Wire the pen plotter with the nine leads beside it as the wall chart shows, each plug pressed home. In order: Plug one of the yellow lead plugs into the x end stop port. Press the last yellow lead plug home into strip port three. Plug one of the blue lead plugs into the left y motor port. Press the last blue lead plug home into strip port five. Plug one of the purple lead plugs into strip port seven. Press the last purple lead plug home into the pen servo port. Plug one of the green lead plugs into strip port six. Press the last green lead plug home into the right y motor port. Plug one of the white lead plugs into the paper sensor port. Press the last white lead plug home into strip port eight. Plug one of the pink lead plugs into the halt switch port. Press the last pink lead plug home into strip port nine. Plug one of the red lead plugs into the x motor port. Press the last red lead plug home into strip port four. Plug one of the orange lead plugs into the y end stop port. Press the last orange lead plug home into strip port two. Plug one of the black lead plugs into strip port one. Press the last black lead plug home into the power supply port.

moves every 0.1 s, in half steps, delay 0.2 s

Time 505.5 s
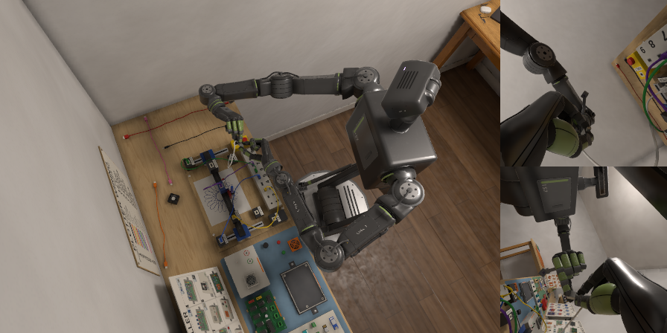C568 R500797397520546413569431479000t515541626i516556627m506544574r490540566l479539559e544789455 L505801394407515534465495406000t515464624i516444625m507455562r490457556l478459551e574780288

Rm500500497r500500497 Lt501492498i501507498
Rm500500497r500500497l501501497 Lt500497499i500503499
Rt501510497i502490497m500500497r500500497 Lt500501500i500499500
Ri502491497m500500497 Lt500503500i500497500
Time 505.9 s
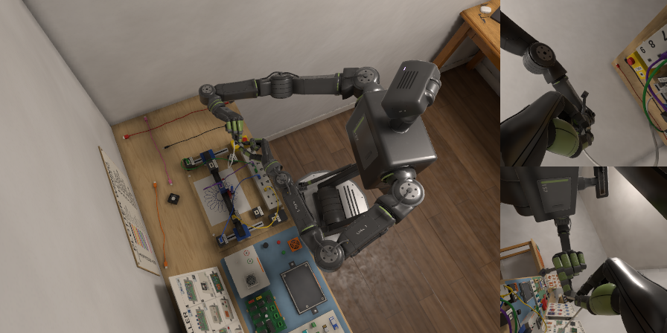C568 R500797397520546413569431479000t515541626i516554626m507544571r490540563l479539557e544789455 L505801394407515534465495406000t516464624i516444625m507455562r490457556l478459551e574780288

Rr500501498l500501499 Lt500505500i499495500
Ri501491497 Lt500507500i499492500m500501505r500502504l500500503
Lt500505500m500501504l500501503
Rr500501500 Lm500501508r500502507l501502506
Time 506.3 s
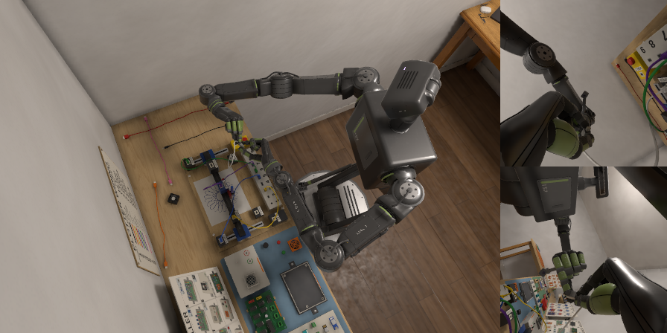C568 R500797397520546413569431479000t515541626i517551625m506544568r490540561l479540555e544789455 L505801394407515534465495406004t515467624i516441625m507455562r490457556l478459551e574780288

L503498498m500500505r500500504l500501503
L513496495r500500503
L527492491m499500502r500500502l500500502
L540490485499498498500m499500502r500500502
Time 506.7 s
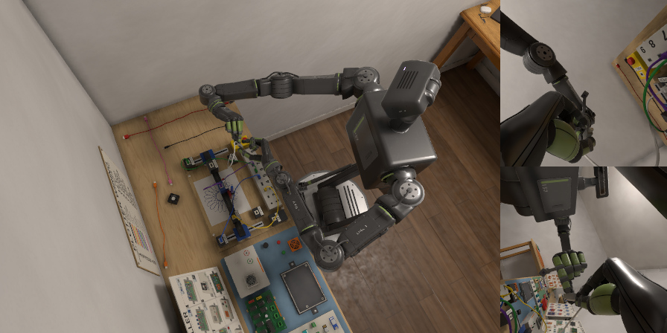C568 R500798397520546413569431479000t514541626i517550625m506544568r490541560l479541554e544789455 L505801394407515534465495406011t515472624i515434625m507456570r490459562l478460556e574780288

L548488483500496496500r500500502
L549488485501490486500m500500502r500500502l500500502
L546486487499482475500m500500502
L544484488499476468500r500501501l501500501
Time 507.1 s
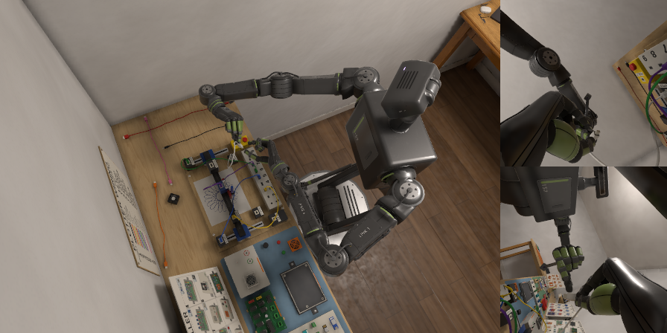C568 R500797397520546413569431479000t514541626i517550625m506544568r490541560l479541554e544789455 L512800391407517532466496406012t515472624i515434625m506456572r490459564l478460558e577779284

L544484483499472463500l501500501
L538486459498472462500m500500501
L530488433498472462500
R511508498 L520490409498476466500e552432455
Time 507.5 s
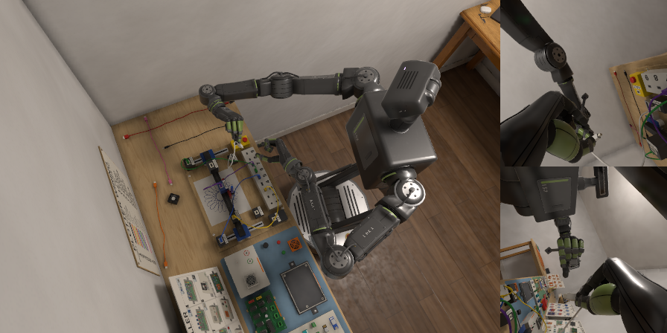C568 R500798397520546413569431479000t514541626i517550625m506544568r490541560l479541554e544789455 L521798388409537517482501402012t515472624i515434625m506457574r490460566l479460559e577770283

R520520498 L512492392499480471500
R525528499502504503500e517532536 L506492385498484478500
R527530502506508506500e525532553 L503494384498486480500
R528532504512518512500 L501496385499488482500
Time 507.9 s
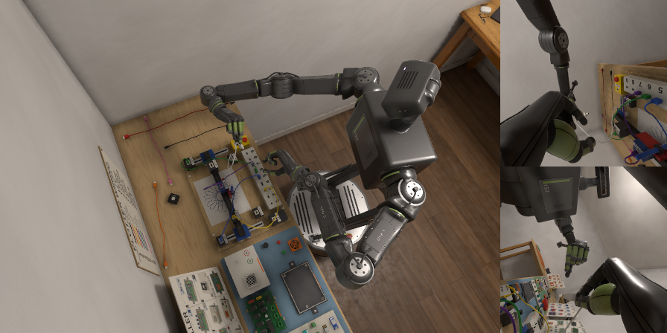C568 R502800397520546413569431479000t514541626i517550625m506544568r490541560l479541554e545791457 L526797369419559501500502400012t515472624i515434625m506457574r490460566l479461560e587756273

R528532504516526516500 L499498386499488487500
R528530504521532520500 L496498388500490488500
R527530502523536523500 L496498393498492489500
R524530502524538525500t502511497i501494498 L497498402499494491500
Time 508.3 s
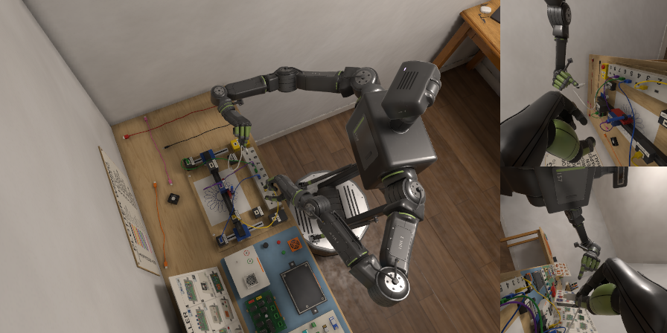C568 R507807398505554416571439465000t514541626i517550625m506544568r490541560l479541554e552799472 L527797343427568494510501401012t515472624i515434625m506457574r490460566l479461560e607750263

R523530500526540524500t502512497i501493498 L497500413499496494500
R523530500526540524500m500500499r500500499 L497500425498498497500
R522530501524538525500t502513496i501491497m500500498r500501498l500500499e541478557 L497500437498498497500
R522532501524536525500t502513496e531468549 L498500450
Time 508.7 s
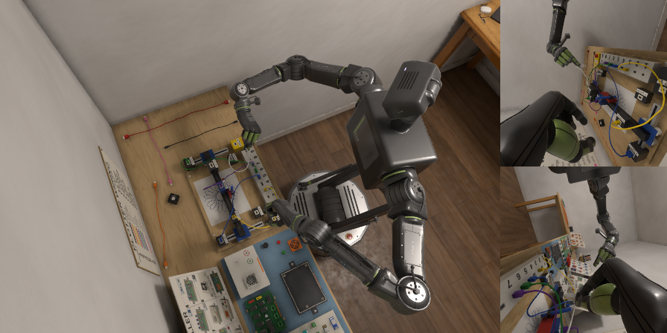C568 R510815398473567431566460436000t514541626i517550625m506544568r490541560l479541554e564801489 L526797322432573491514501401012t515472624i515434625m506457574r490460566l479461560e620755258

R519532500523536523500m500501498r500501498l500500498e524472537 L499498463499498498500
R517534501521534520500e514476524 L501498478
R515532502517528518500e511488514 L501498495
R513534506511518514500e511502507
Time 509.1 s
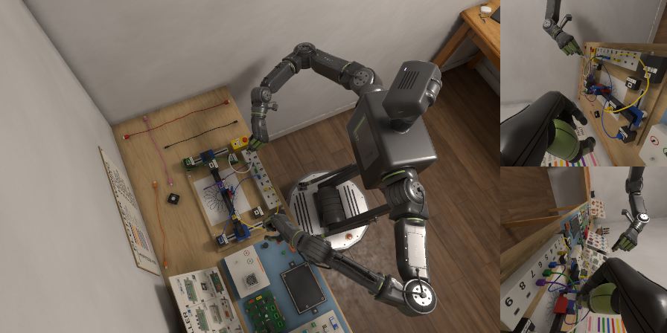C568 R514823399445570455549485414000t513542626i517551625m506544566r490542558l479541553e571795500 L525797310434574490516500401012t515472624i515434625m506457574r490460566l479461560e625758257

R511536507505510509500e512510504
R508534509
R505526509
R503514505502500499500
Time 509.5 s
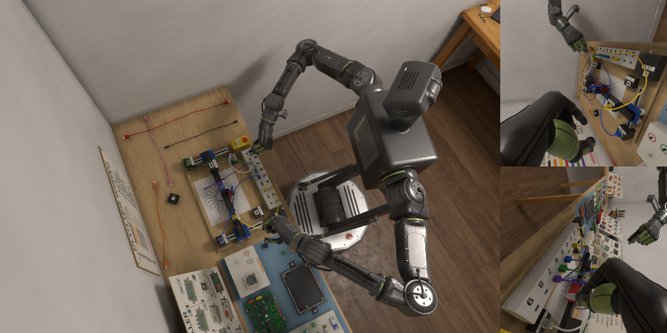C568 R516830400432568471537497407000t513542626i517551625m506545565r490542558l478541552e574795502 L525797309434574489516500401012t515472624i515434625m506457574r490460566l479461560e625758257

hold
hold
hold
hold
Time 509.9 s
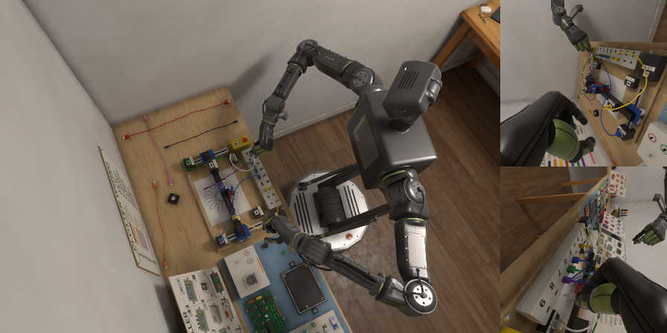C568 R516834401432568472537498407000t513542626i517551625m506545565r490542558l478541552e575796502 L525797310434574489516500401012t515472624i515434625m506457574r490460566l479461560e625758257

R501498502
R499498503 L502498503
hold
hold
L501498502
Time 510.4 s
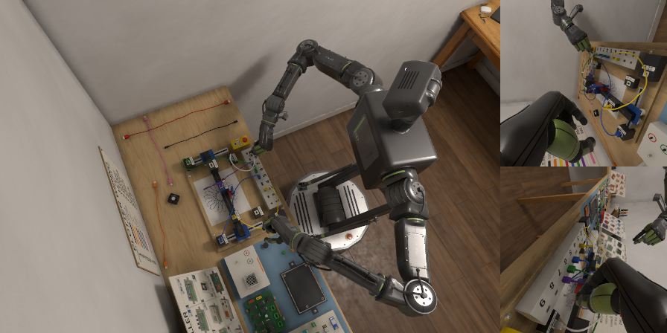C568 R516834402432568472537498407000t513542626i517551625m506545565r490542558l478541552e575796502 L525797310434574489516500401012t515472624i515434625m506457574r490460566l479461560e625758257

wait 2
R503494501
R503488498
R505484497
R507482496
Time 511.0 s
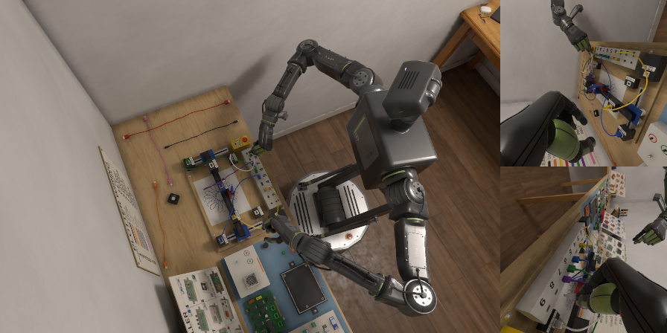C568 R516834402432568472537498407000t513542626i517551625m506545565r490542558l478541552e575795502 L525797310434574489516500401012t515472624i515434625m506457574r490460566l479461560e625758257

R507478496499500498500
R509474495
R510472494496500498500
R511470491495500496500
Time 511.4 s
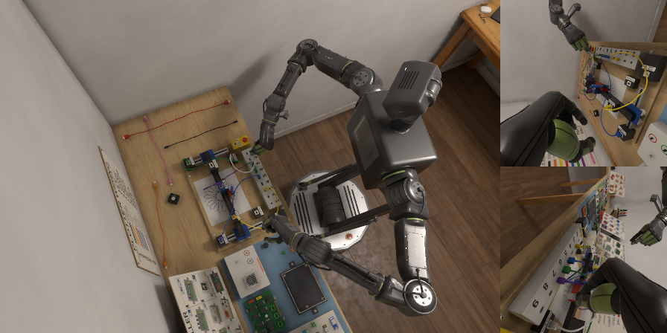C568 R517831401433568471537497407000t513542626i517551625m506545565r490542558l478541552e574795502 L525797310434574489516500401012t515472624i515434625m506457574r490460566l479461560e625758257

R513470490
R514472489498500497500
R514476489498502497500
R513480490498502497500
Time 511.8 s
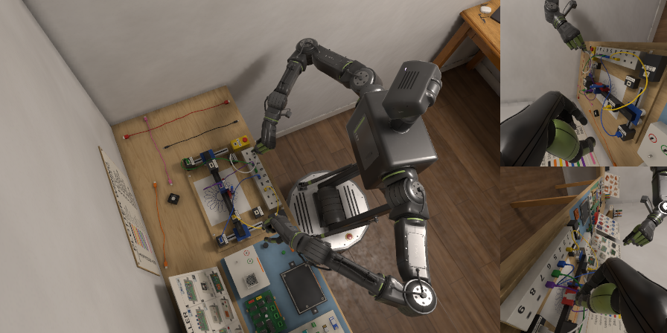C568 R519825399434569470537494407000t513542626i517551625m506545565r490542558l478541552e573793502 L525797310434574489516500401012t515472624i515434625m506457574r490460566l479461560e625758257

R511482491
R510484494
R510488494
R509492495
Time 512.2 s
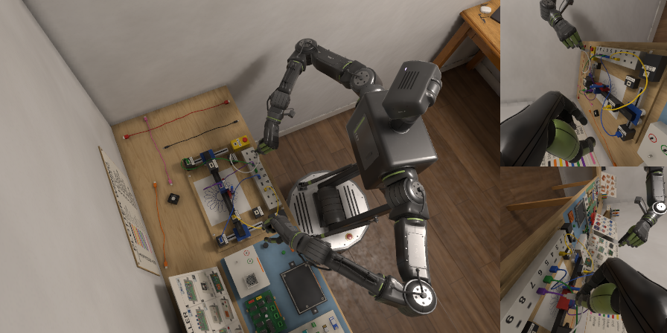C568 R521821396436570470536493407000t513542626i517551625m506545565r490542558l478541552e572793501 L525797310434574489516500401012t515472624i515434625m506457574r490460566l479461560e625758257

hold
hold
R503498501
hold
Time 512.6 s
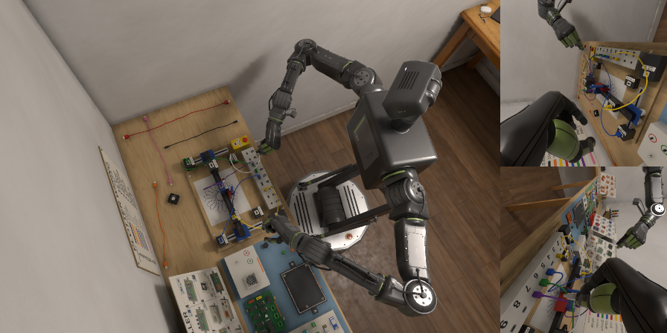C568 R523819395436570470536493407000t513542626i517551625m506545565r490542558l478541552e572793501 L525797310434574489516500401012t515472624i515434625m506457574r490460566l479461560e625758257

hold
hold
hold
L498498515i500501500
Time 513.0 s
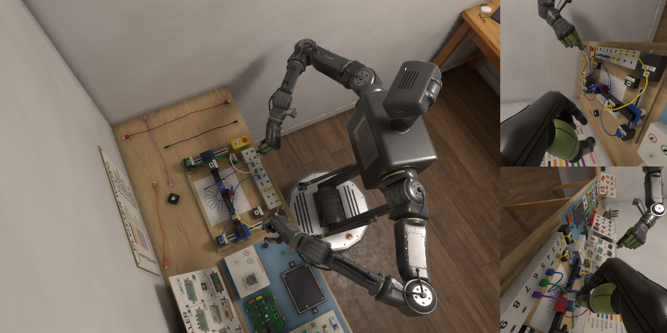C568 R523819395436570470536493407000t513542626i517551625m506545565r490542558l478541552e572793501 L525797310434574489516500401012t515472624i515434625m506457574r490460566l479461560e625758257

L492500533t500496499i501505499m500500499r500500499l500500499
L487502548499498503500t500501500i500501500m500499500r500500501l500501500
L484504556497498507500t500497499i500504499m500500499r500500499e461476512
L487508564496496512500t500493499i500506498m500500497r500499498l500500498e456470517
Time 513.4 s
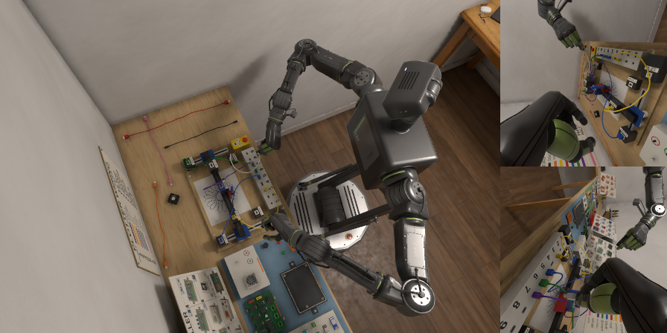C568 R523819395436570470536493407000t513542626i517551625m506545565r490542558l478541552e572793501 L524797313434574489516500401011t515472624i515435625m506457574r490460566l479460560e622757257

L491508566494496517500t500490498i501510497r500500497l501500497e457488514
L495510566493496520500t499503501i499497501m500500499r500500499l501500499e456514512
L498512562493494523500t500506502m500500502r500500502l500500502e453538512
L498514559491494524500r500500502l500500502e450558514
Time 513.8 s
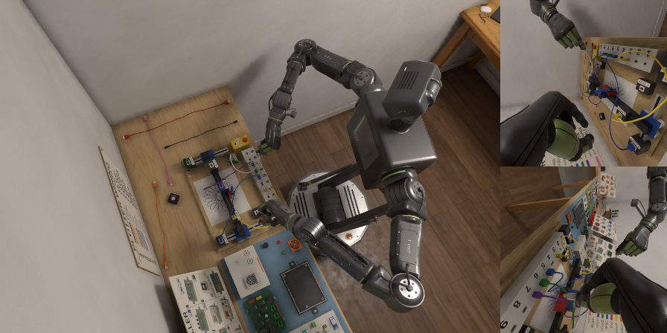C568 R523819395436570470536493407000t513542626i517551625m506545565r490542558l478541552e572793501 L520799325428568485519498402001t515465623i516442623m506457571r490460564l479461558e613752260

L500514563490492529500t500502501m500500502r500500502e445572517
Re500500500 L503520571488490535500i500499500e434580530
L507522575488488542500m500500501e427584541
L514526573486488546500
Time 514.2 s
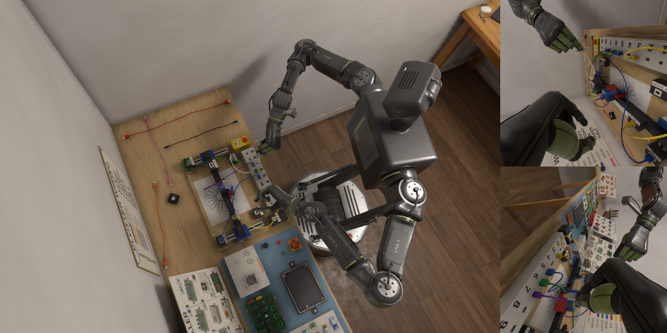C568 R523819395436570470536493407000t513542626i517551625m506545565r490542558l478541552e572793501 L519802338419554477524494403010t515471625i515436625m506457573r490460565l479461559e603763263

L520526572486488546500
L526528566486488546500
L531532563484486547500
L536534560483486545500e462592588
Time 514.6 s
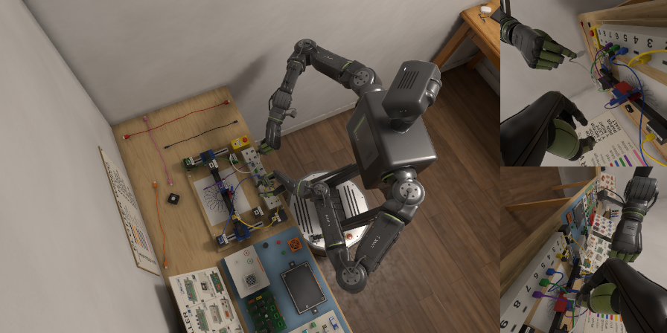C568 R523819395436570470536493407000t513542626i517551625m506545565r490542558l478541552e572793501 L521807354409524466534494406009t515471625i515436625m506456574r490460566l479461559e587782274

L541536557483488545500e472580589
L545536555484488544500
L543540556484488544500
L538540559486488543500
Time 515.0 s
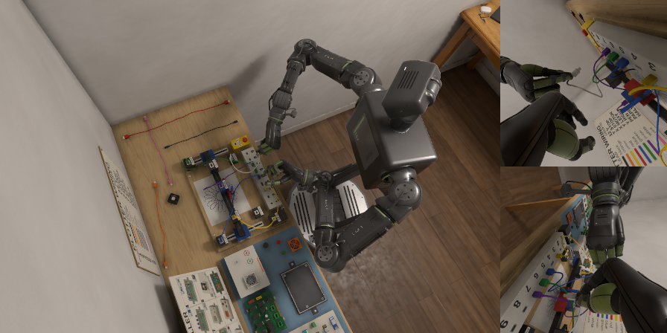C568 R523819396436570470536492407000t513542626i517551625m506545565r490542558l478541552e572793501 L528814366411490456544496410009t515471625i515436625m506456574r490460566l479461559e579802293

L530540566488490538500e522574587
L523540573490492529500e544580581
L511540573492494519500e551572574
L494534569e533546571
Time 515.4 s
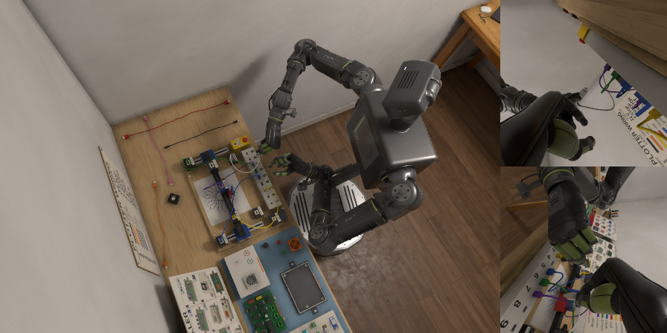C568 R523819396436570470536492407000t513542626i517551625m506545565r490542558l478541552e572793501 L536822380423459451552502415009t515471625i515436625m506456574r490460566l479461559e580818312

L482526560
L474518550
L473514537
L474510527e509508530
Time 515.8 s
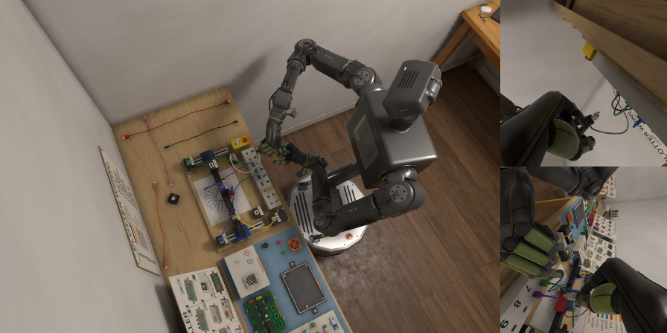C568 R523819396436570470536492407000t513542626i517551625m506545565r490542558l478541552e571793501 L536829395428451451555504416009t515471625i515436625m506456574r490460566l479461559e587829328

L484504516e513510518
L494500506e507506508
L500498500
hold
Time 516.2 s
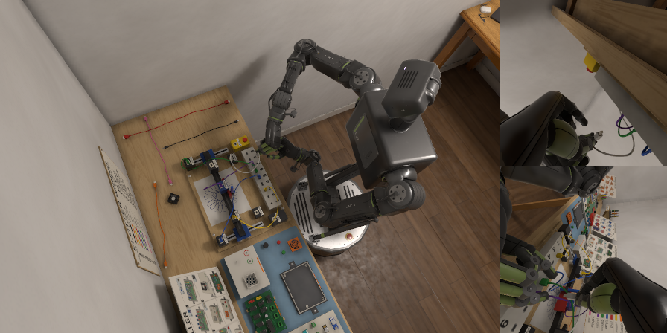C568 R523819396436570470536492407000t513542626i517551625m506545565r490542558l478541552e571793501 L530832401428452451555504416009t515471625i515436625m506456574r490460566l479461559e589831335

hold
hold
hold
L502498496
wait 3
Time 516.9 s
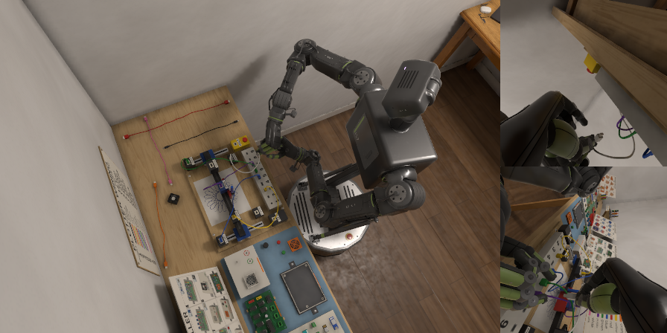C568 R523819396436570470536492407000t513542626i517551625m506545565r490542558l478541552e571793501 L530832402427452451554504416009t515471625i515436625m506456574r490460566l479461559e589831335

L499494494
L495492491
L491490489
L488488488
L486486488
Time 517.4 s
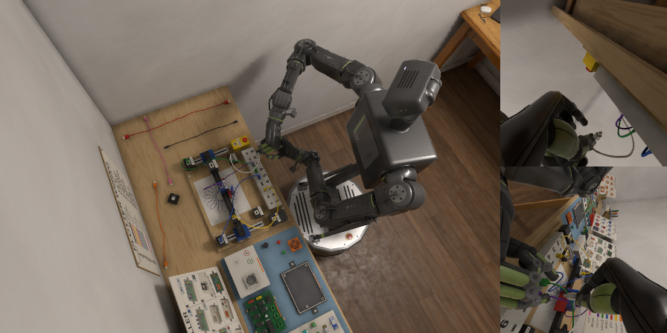C568 R523819396436570470536492407000t513542626i517551625m506545565r490542558l478541552e571793501 L529831401427452451554504416009t515471625i515436625m506456574r490460566l479461559e589830334

L485484486
L484484484499500498500
L485484486
L487486487502500499500
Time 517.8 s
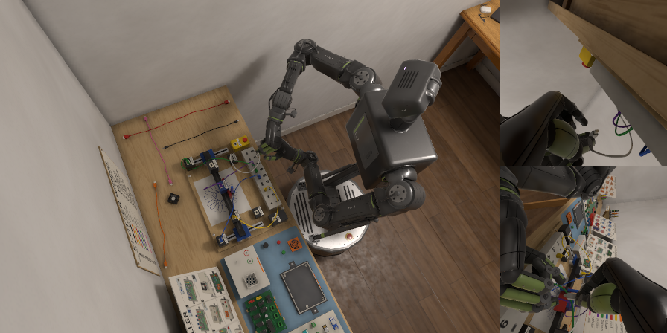C568 R523819396436570470536492407000t513542626i517551625m506545565r490542558l478541552e571793501 L526829398427452451554504416009t515471625i515436625m506456574r490460566l479461559e587829331

L488488488
L490490492
L493490492500500500500
hold
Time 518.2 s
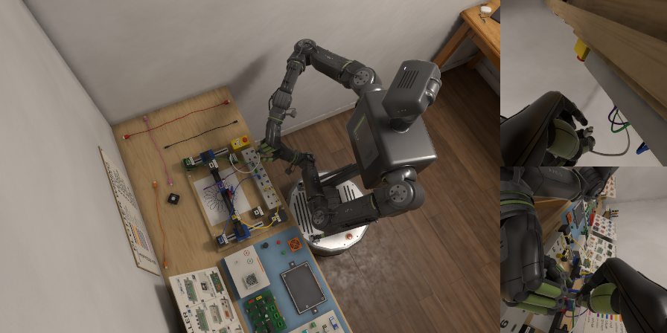C568 R523819396436570470536492407000t513542626i517551625m506545565r490542558l478541552e571793501 L522826396427453451554503416009t515471625i515436625m506456574r490460566l479461559e585828329

hold
hold
L502500499
L503502501t500494500i500504500
hold
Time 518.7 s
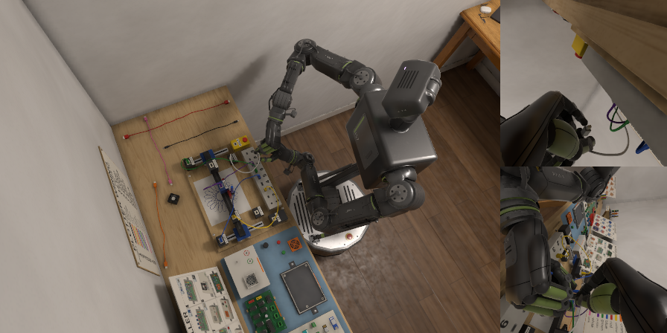C568 R523819396436570470536492407000t513542626i517551625m506545565r490542558l478541552e571793501 L521825395427453451554503416009t515471625i515436625m506456574r490460566l479461559e585827328

Lt500494500i500504500
Lt500494499i501505500
Lt500495499i501505500
Lt500495500i501505500
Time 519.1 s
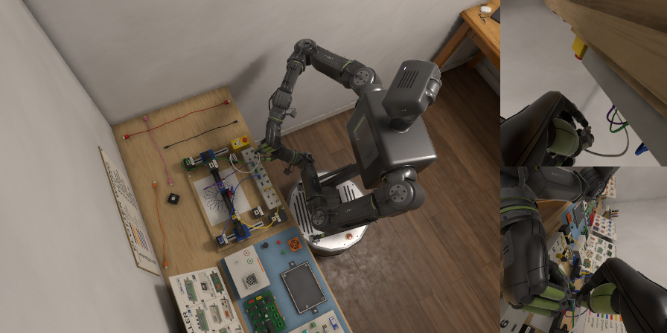C568 R523819396436570470536492407000t513542626i517551625m506545565r490542558l478541552e571793501 L521826395427453451554503416002t515465625i515439625m506456574r490460566l479461559e585827328

Lt500496498i500504498
Lt501490496i501509496m500500497r500500497l500499498
Lt502486494i502514494l501500497
Li502513495m500500497
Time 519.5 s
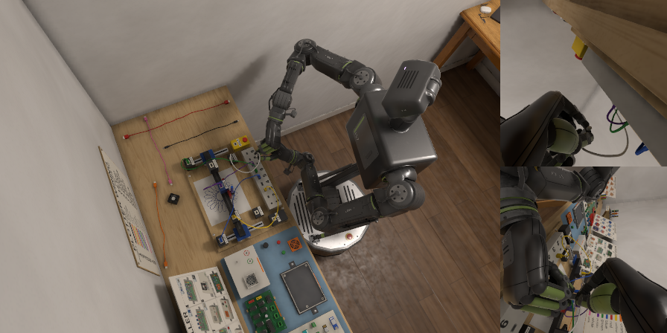C568 R523819396436570470536492407000t513542626i517551625m506545565r490542558l478541552e571793501 L521826395427453451554503416000t515463625i516442626m506456574r490460566l479461559e585827328

Lm500500497r500500497l501500498
Lm500500497l500500498
L502498499m500500497r500500497l500500498
hold
Rt502508498i501495498m500499502r500499501l500500501 Lm500500497r500500497l500499498
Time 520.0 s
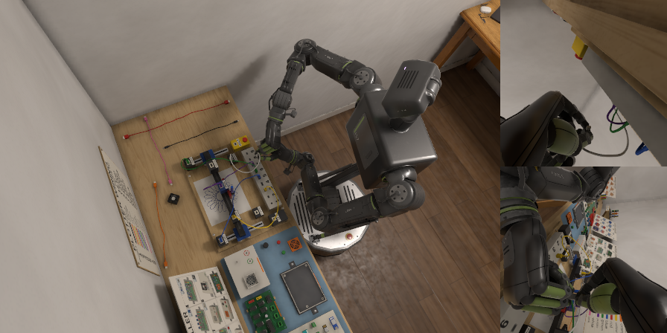C568 R523819396436570470536492407000t513542626i517551625m506545565r490542558l478541552e571793501 L521826395427453451554503416000t515462624i516442625m507456570r491460562l479461556e585827328

Rt502497499i500505500m500499505r499499502l501498503
Rt502489499i498515502m500500506r500498507l500499504
Rt502489498i498515500m500500506 Lm500500497r499499498l500499498
Ri498516499m500500505l500500502
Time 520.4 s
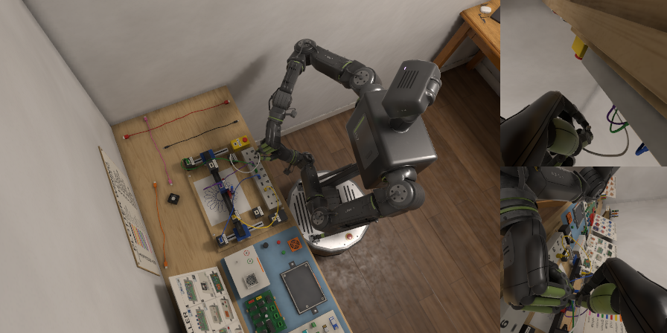C568 R523819396436570470536492407000t513541626i517550625m506544567r490542559l478540553e571793501 L521826395427453451554503416000t515462624i516442625m507456567r491460559l479460553e585827328

Ri499507498r500500502l500500502
Rt500499500i500502499r500500502 Lm500499498r500499499l500499499
R503498498499500498500l500500502
R502498496501506497500i500498500 L502498499500496500500
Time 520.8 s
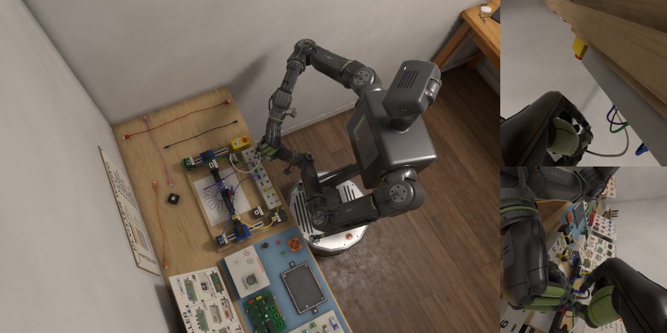C568 R523819396436570470536492407009t515530624i515565625m506544574r490540565l478539557e571793501 L521826395427453451554503416000t515462624i516442625m507456564r490459557l478459552e585827328

R502498496501514495500 L502498499500494500500r500498499
R503496493503520493500l501500501 L502498499500492500500
R501496495502526492500 L502498499500490500500
R500496493504532491500 L500496500500486500500
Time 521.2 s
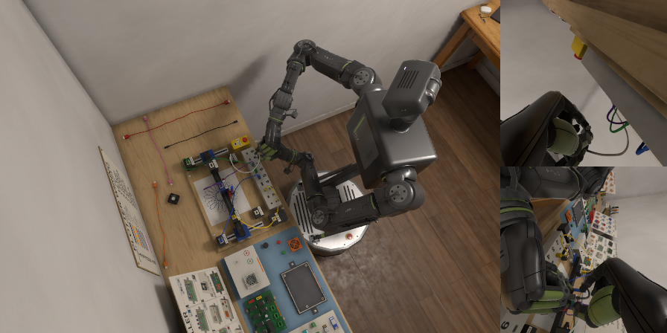C568 R523819395436572473531492405009t515530624i515564625m506544574r490540566l478539559e571794500 L521826395428453449556503417000t515462624i516442625m507455563r490458556l478458551e585827329

R500496493504536488500 L501496502500484500500
R499496491503540486500 L501498502500484500500e516512535
R499496491503544486500 L500498500500482500500
R499494491505544485500 L500498500500482500500
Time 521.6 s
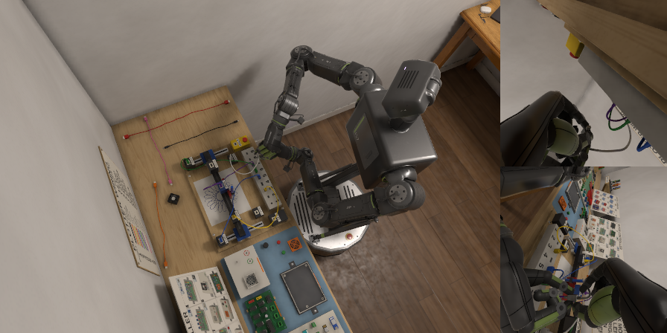C568 R522819395437577489509493401009t515530624i515564625m506544574r490540566l479539559e567798495 L521825396433453443564503423000t515462624i516442625m507455563r490457556l478458551e586828334

R498496492505544485500 L500498500500482500500
R498498492506540487500 L500498500500482500500
R499498494504536488500 L503498501500484500500
R500496496504532491500 L503498501500488500500
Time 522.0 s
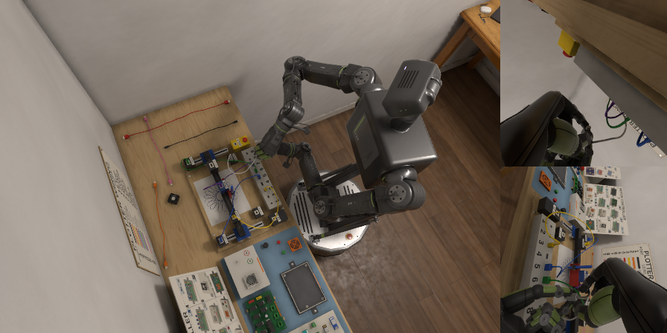C568 R522819394446584511476497403009t515530624i515564625m506544574r490540566l479539559e561802484 L521826396441453434574503432000t515462624i516442625m507455563r490457556l478458551e589830342

R500498496504528491500 L502496499501490502500
R500498496503522493500 L500496500501492502500
R501498495502516496500 L500498500500492500500
R501498497501508497500
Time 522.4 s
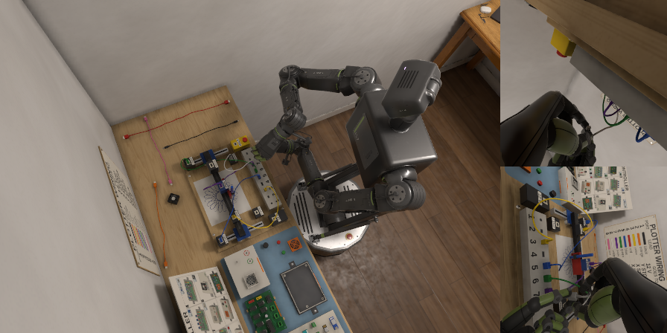C568 R522819394457587525453502412008t515530624i515564625m506544574r490540566l479539559e556803474 L521826396448453429580503440000t515462624i516442625m507455563r490457556l478458551e590830347

hold
hold
hold
R503498498
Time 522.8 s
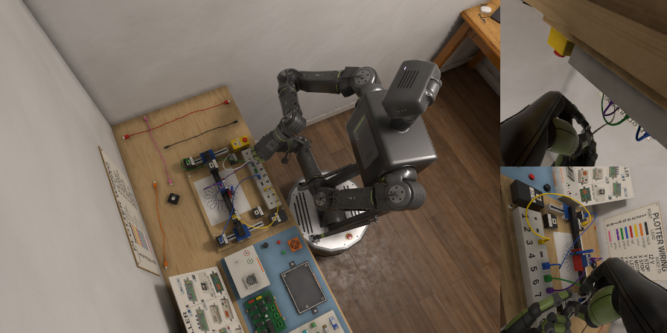C568 R522819394462588528447504415008t515530624i515563625m506544574r490540566l479539559e554803471 L521826396451453427582503443000t515462624i516442625m507455563r490457556l478458551e590829350

Ri499500501
hold
R502500496
hold
R503498498
hold
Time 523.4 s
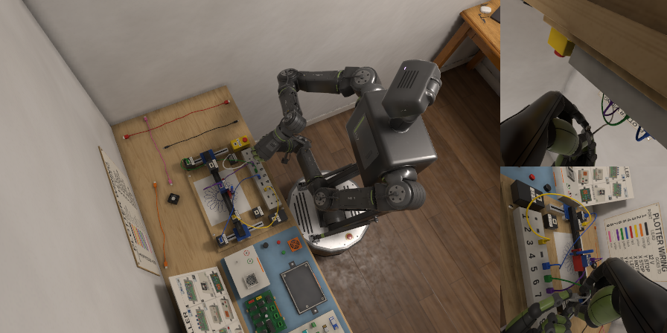C568 R522819394462588528447504415008t515530624i515563626m506544574r490540566l479539559e554803471 L521826396451453427582503443000t515462624i516442625m507455563r490457556l478458551e590829350

Ri500501499
R502500499502502499500
R500504500502502496500
R499506498502502496500
